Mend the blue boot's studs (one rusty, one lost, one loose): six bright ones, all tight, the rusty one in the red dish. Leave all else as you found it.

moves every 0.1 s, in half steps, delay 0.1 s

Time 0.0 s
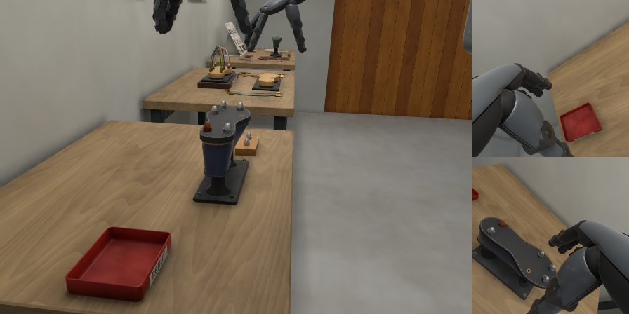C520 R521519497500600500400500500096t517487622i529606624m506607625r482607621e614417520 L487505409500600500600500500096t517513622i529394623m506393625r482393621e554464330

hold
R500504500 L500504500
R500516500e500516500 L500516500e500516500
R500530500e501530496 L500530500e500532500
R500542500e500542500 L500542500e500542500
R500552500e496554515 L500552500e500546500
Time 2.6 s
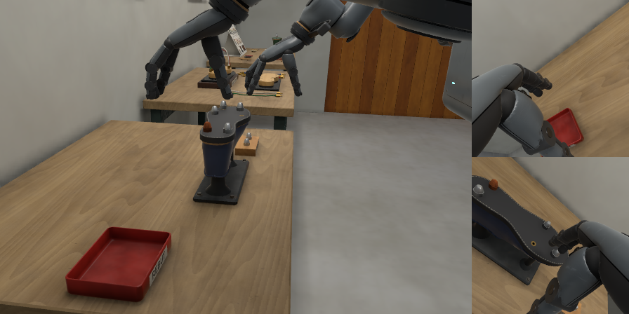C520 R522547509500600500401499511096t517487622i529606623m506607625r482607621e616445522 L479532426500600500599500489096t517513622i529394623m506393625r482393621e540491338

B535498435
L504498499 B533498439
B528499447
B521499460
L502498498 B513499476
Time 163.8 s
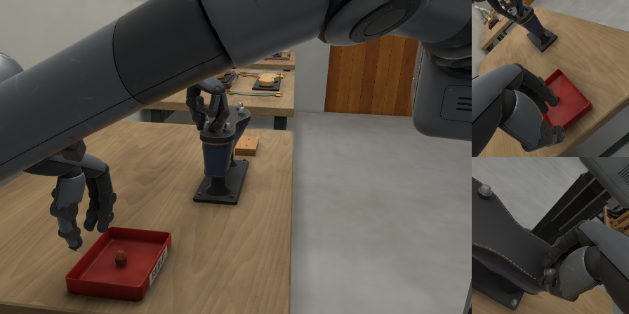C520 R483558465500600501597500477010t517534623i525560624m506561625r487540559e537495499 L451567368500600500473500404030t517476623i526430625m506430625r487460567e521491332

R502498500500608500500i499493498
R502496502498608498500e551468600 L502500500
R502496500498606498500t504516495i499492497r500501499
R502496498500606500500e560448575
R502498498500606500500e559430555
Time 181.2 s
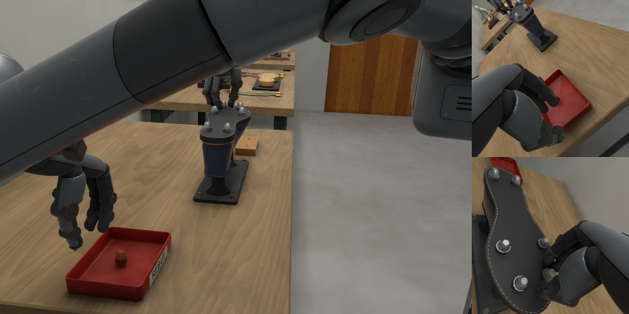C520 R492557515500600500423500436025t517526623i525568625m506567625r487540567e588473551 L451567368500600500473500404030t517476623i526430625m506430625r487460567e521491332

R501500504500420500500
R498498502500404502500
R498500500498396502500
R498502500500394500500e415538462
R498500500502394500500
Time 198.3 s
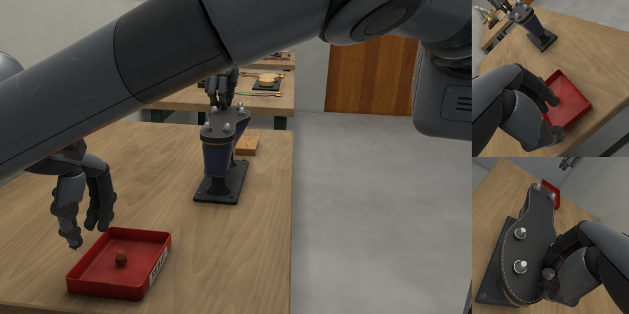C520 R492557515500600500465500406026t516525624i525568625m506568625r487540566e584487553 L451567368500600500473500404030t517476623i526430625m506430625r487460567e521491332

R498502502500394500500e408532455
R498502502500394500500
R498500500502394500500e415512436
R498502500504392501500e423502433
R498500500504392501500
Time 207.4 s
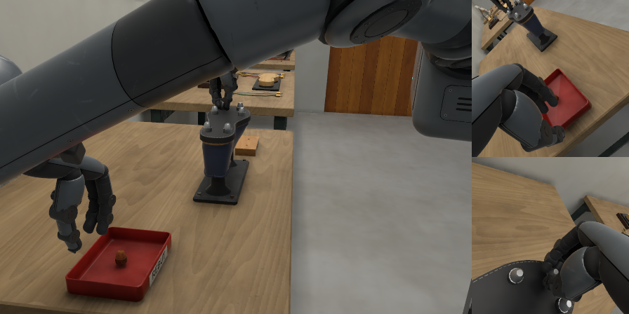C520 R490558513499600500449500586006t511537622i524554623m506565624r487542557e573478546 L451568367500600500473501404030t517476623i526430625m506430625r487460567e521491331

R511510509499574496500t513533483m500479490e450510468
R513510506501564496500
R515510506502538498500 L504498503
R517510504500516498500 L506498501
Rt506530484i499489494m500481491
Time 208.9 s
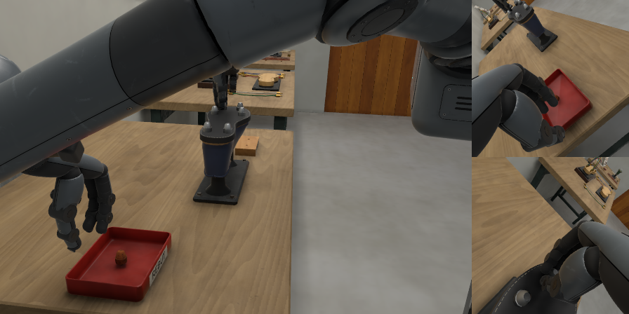C520 R490557513500600500490500599012t516533622i524553621m506571625r487542557e563479539 L450568367500600500473500404030t517476623i526430625m506430625r487460567e521491332

Rt501494501i502522503m500499500r500498506
Ri501506501m500496500r500499505
R498494500t500500501i500497501m500495501r500500504
R498472498500500500500m500496500 L500502498
R504448501t500493501i500502500m500505500
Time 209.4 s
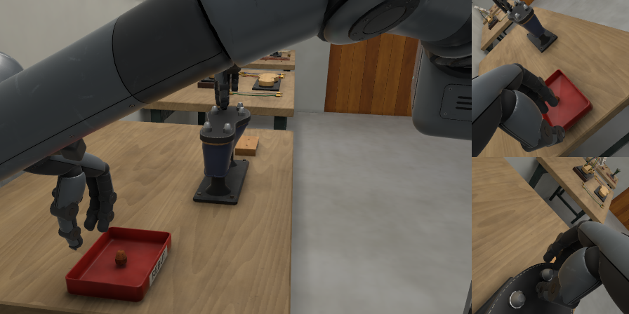C520 R490556514500600500491500600029t517525623i526572625m506570625r487540566e563479539 L451567368500600500473500404030t517476623i526430625m506430625r487460567e521491332

R518430514500498500500t500490500i501508500m500510500
R530418528m500509500e551460520
R544422541500498500500e564462524
R548432542e570472527
R541446539500498500500e561482522 L498500502
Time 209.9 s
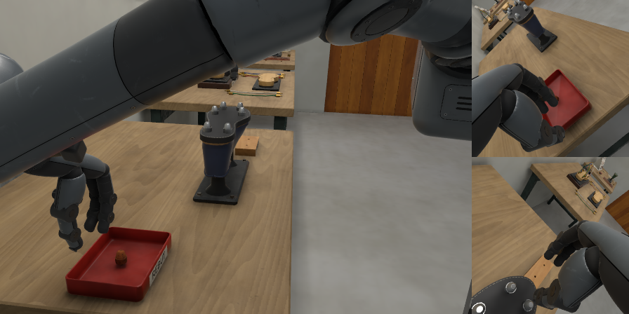C520 R498537521499600500489500599046t517515623i526578625m506578625r487540566e574471543 L451568367500600500473500404030t517476623i526430625m506430625r487460567e521491332

R530462528
R516480514 L498500502
hold
hold
hold
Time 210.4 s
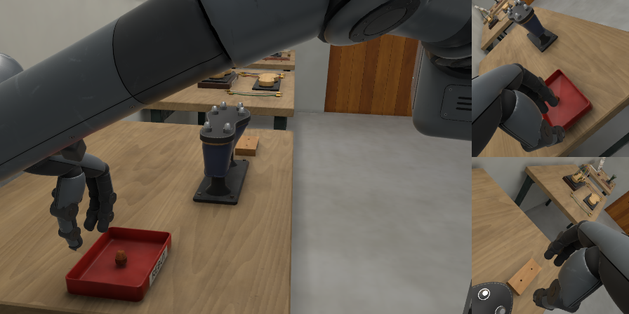C520 R503529526499600500488500599047t517515623i526578625m506578625r487540566e584468547 L451567368500600500473500404030t517476623i526430625m506430625r487460567e521491332

R491510493500480500500t500504500i500495500m500496500
R482520484500456500500t500506500i499494500m500495500
R475528475500436500500i499494500m500495500
R470534470500422500500t500504500i500495500m500495500e520516514
R467538466500414502500t500504500m500496500e524516515
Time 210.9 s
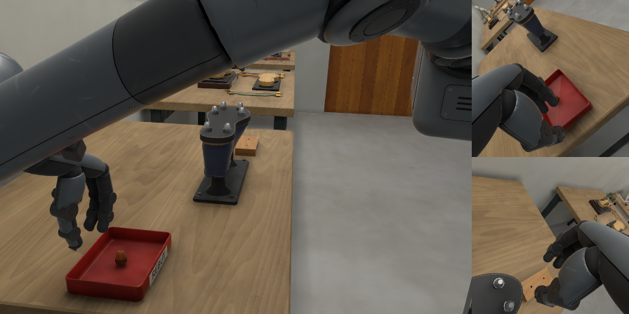C520 R499534521500600500453500588036t517520623i526572625m506573625r487540566e586471549 L451567368500600500473500404030t517476623i526430625m506430625r487460567e521491332

R468540468498414502500t501500500m500499500e522518513
R475538475498426502500t501508499i500495499m500496499r500500499e520522514
R481536480498444502500t500501500i500499500m500499500r500500501e511522511
R489532489498468502500t500506499i500497499m500497499r500500499e503516506
R496526497500486502500t499499500i500502500m500501500r500500501
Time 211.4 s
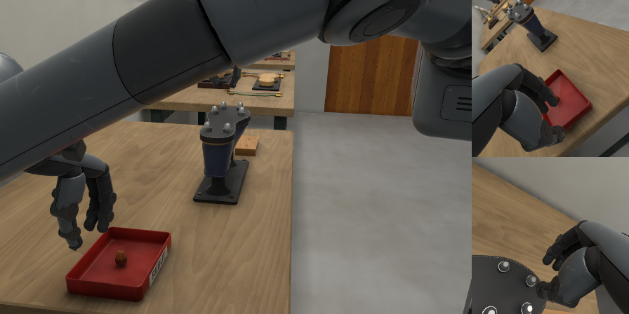C520 R492545514500600500409500541027t517525623i525568625m506569624r487540566e590475552 L451567368500600500473500404030t517476623i526430625m506430625r487460567e521491332

R500516498
hold
R500500500
hold
R500502500
R500518502
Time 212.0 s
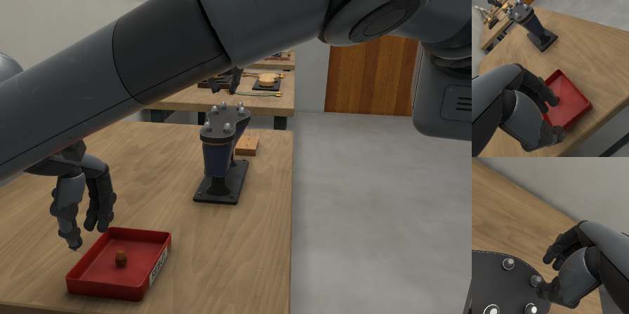C520 R491548514500600500408500538028t517525623i526569625m506570624r487540567e590477552 L451567368500600500473500404030t517476623i526430625m506430625r487460567e521491332

R500534502
R500538500
R500534500t500501500i500498500m500498500
R502528500t501505500i500497500r500500499
R502518500t500501500i500499500m500499500r500500499
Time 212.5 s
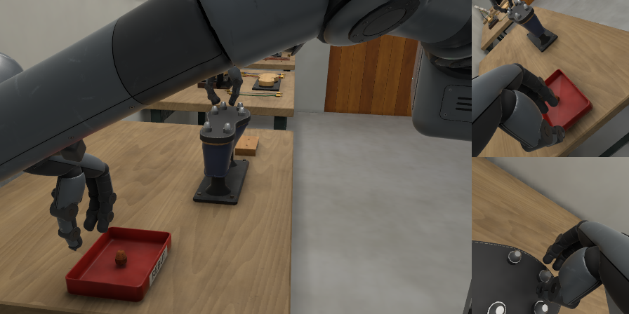C520 R491556514500600500408500538027t517525623i525569625m506569624r487540567e588480553 L451568368500600500473500404030t517476623i526430625m506430625r487460567e521491332

R500514500498502500500t501506499i500497499m500497499
R500510500t500498500i500501500m500500501r500500501
R500506500500500500500t500498501r500500501
Rm500501501
Rt500497501
Rt500500501i500498500m500498500
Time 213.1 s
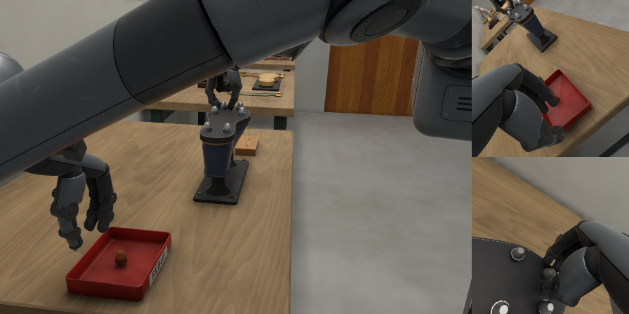C520 R491558514499600500408500539023t517528623i525568624m506567625r487540567e587482553 L451567368500600500473500404030t517476623i526430625m506430625r487460567e521491332

Rt500503500i500496500m500495500
hold
Rt500504500i500496500m500495500
Rt500504500i500496500m500495500
Ri500496500m500500499
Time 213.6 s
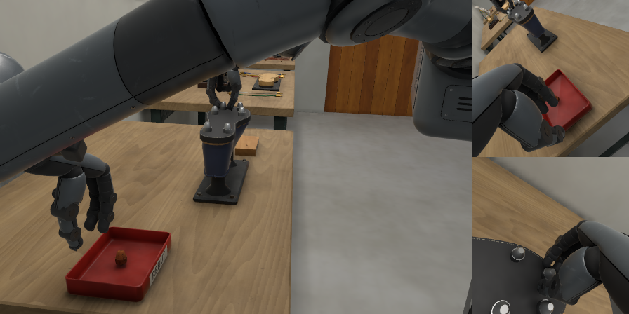C520 R491558514500600500408500539017t517529624i525563624m506563625r487540567e587482553 L451567368500600500473500404030t517476623i526430625m506430625r487460567e521491332

Rt500505500i500495500m500501500
Rt500505500i500495500
Rt500506500i500500499
Rt500507500
Rt501504499i500497499m500498499
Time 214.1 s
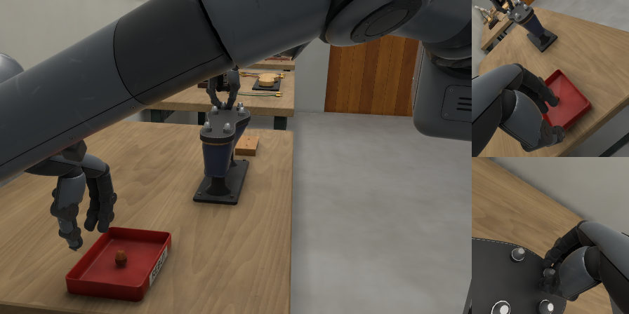C520 R491558514500600500408500539014t516532624i525561625m506564625r487540567e587482553 L451567368500600500473500404030t517476623i526430625m506430625r487460567e521491332

Rt502517494i499489497m500492496r500500498
Rt504529487i499482495m500485493r500500497
Rt506538480i498479491m500481491
Ri498480492r500500497
Rr500500497
hold
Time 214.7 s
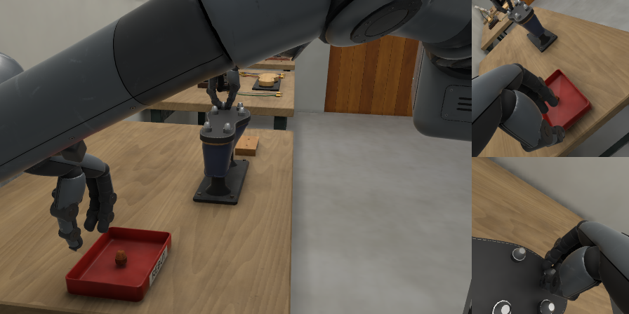C520 R491558514499600500408500538008t516536623i525558624m506562624r487540563e587482553 L451567367500600500473500404030t517476623i526430625m506430625r487460567e521491332

Rr500500497
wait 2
R501510508r500501497
R504510512500506498500
R504510512500530498500
R503510510500556498500e462498487
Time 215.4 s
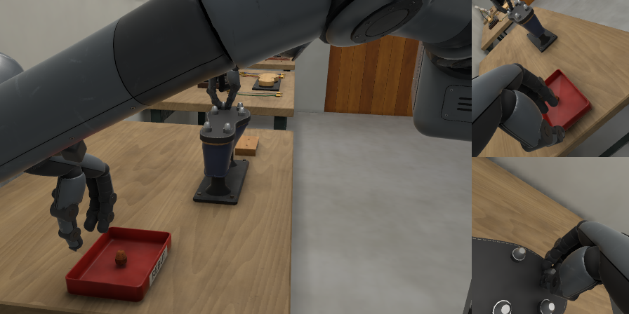C520 R492558514499600500408499539008t516536623i525559625m506562624r487541558e587482553 L451567367500600501473501404030t517476623i526430625m506430625r487460567e521491332

R503510510500568498500t507535482r500501499e447498479
R503510510499572496500e442502475
R505510509499572496500e442508473
R509512509501572496500t511535482i499485493m500480490r500501499e444508471
R511512509501572496500e446508469
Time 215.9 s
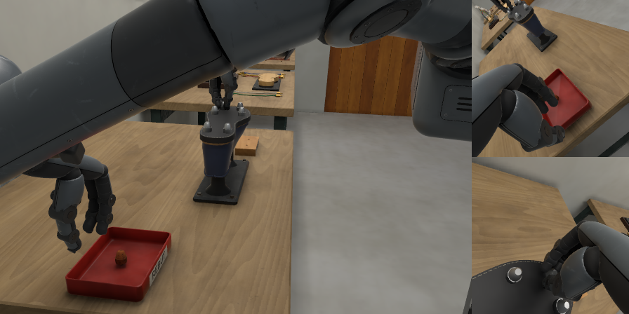C520 R490558513499600499445500583006t511537623i524554624m506564625r487542557e574482548 L451568367500600501473501404030t517476623i526430625m506430625r487460567e521491332

R511512509501568496500t515535482m500478489e452510470
R513512508499544496500
R515512506500518498500 L505496505
Rt517533483i499490495m500476488
L504496501
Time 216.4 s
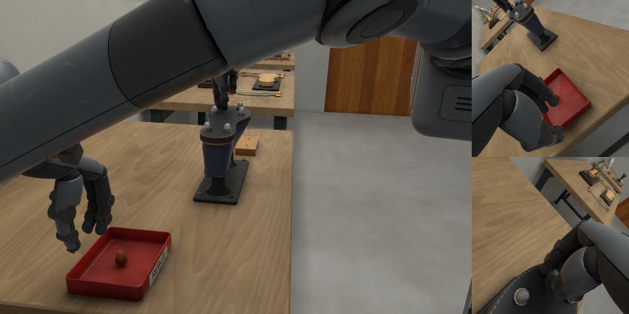C520 R490558514499600500486500599003t508539621i524552623m506565625r486543556e564483542 L450568367500600501473501404030t517476623i526430625m506430625r487460567e521491332

R515510506t510525489m500484493
R511506507499498496500t503509497i500497498m500494498
R509502505499492496500t500499500i500501500m500501500
R509500505t501499500i500502500
R509498507t501499500i500503501m500502500
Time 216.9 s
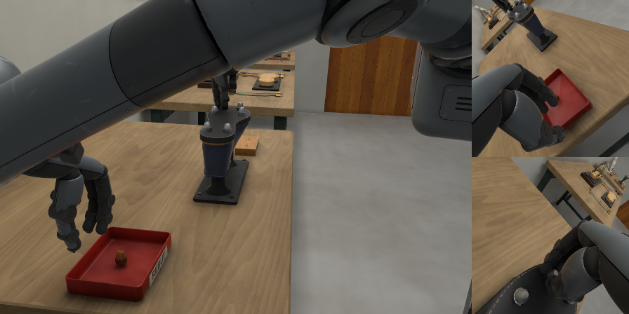C520 R490558514499600499483501598005t507537621i524552622m506566625r486543556e565483542 L450568367500600501473501404030t517476623i526430625m506430625r487460567e521491332

Rt501499500i500503501m500502500
R508498503502500500500t502494500i501510501m500505499r500499502 L504496499
Rt506489501i502516502m500505500r500499505 L504496499
Rt507490502i502519502m500502500
Rt506494501i501516501m500499500r500499505
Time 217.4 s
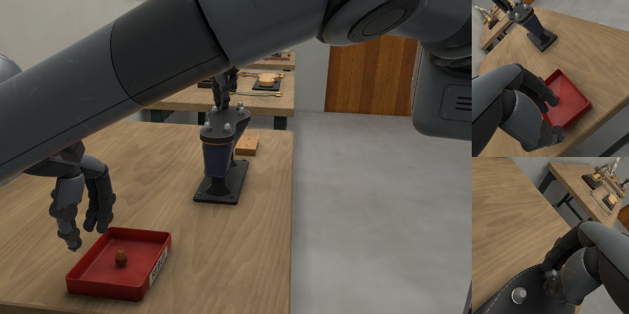C520 R490557514499600500482500598018t510531622i525560623m506571625r487542558e565483542 L451568367500600500473500404030t517476623i526430625m506430625r487460567e521491332

Ri500504501m500497500r500499505
R498496498t502500500i500498500r500499505 L500502498
R498476498i500495500r500499504
R502452502t501496501i500501500m500503500
R516432514t501490500i501508500m500509499
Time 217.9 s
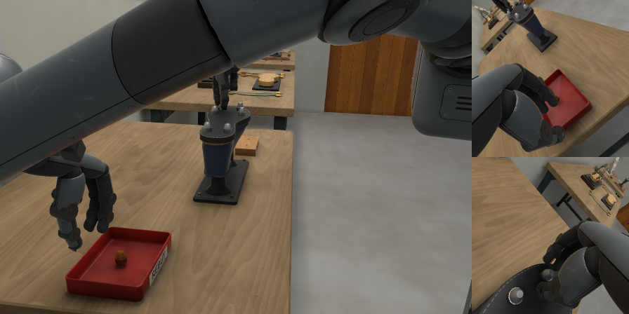C520 R490555514500600500482500598028t516525623i526570625m506569625r487541566e566482542 L451568367500600500473500404030t517476623i526430625m506430625r487460567e521491332

R530420526i501509500e544462517
R539422537t500493500e559460521 L500500502
R546428543m500503500
R544442541 L498498502
R534458532
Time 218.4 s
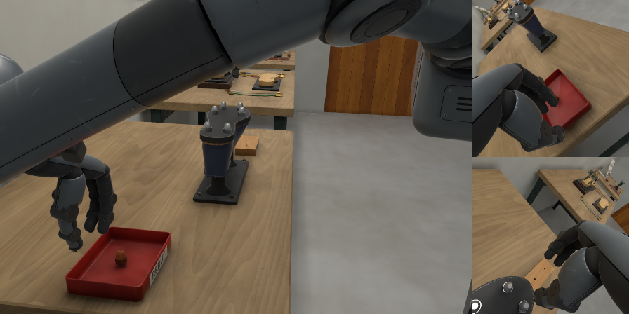C520 R498535521499600500482500598046t517515623i526578625m506578624r487540566e579473547 L451568367500600500473500404030t517476623i526430625m506430625r487460567e521491332

R518478516 L500500502
hold
R498500500
hold
hold
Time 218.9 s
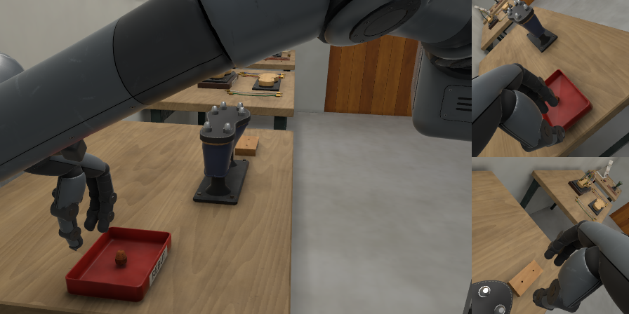C520 R503530526500600500482500598047t517515624i526579625m506579624r487540566e585472549 L451568368500600500473500404030t517476623i526430625m506430625r487460567e521491332

hold
hold
hold
hold
hold
